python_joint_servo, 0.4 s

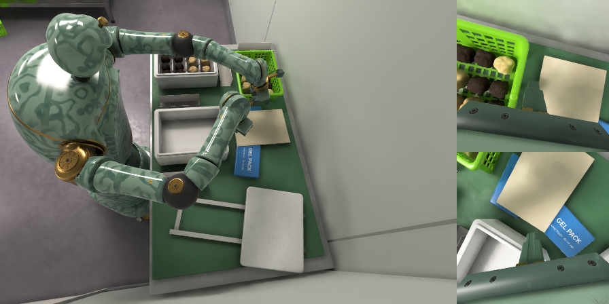R joints 119 27 -93 87 -111 97 -15, 596 -90 121, 16 17 -97, 71 -70 0, 0. L joints 106 2 -85 39 98 -88 65, 755 67 65, 41 -1 -91, 0 -100 1, 0. Torso joints 204. Base. Camera 440 -531 921, 13 40 -91, 99 -12 9
right.servo_j([2.071, 0.476, -1.629, 1.525, -1.929, 1.686, -0.255])
right.gripper.move(0.000)
left.servo_j([1.844, 0.027, -1.488, 0.683, 1.713, -1.542, 1.142])
left.gripper.move(0.000)
torso.move(0.204)
base.move(0.000, 0.000, 0.000)

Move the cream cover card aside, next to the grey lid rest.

right.servo_j([1.974, 0.361, -1.639, 1.186, -2.112, 1.541, 0.151])
right.gripper.move(0.001)
left.servo_j([1.841, 0.025, -1.489, 0.679, 1.705, -1.532, 1.137])
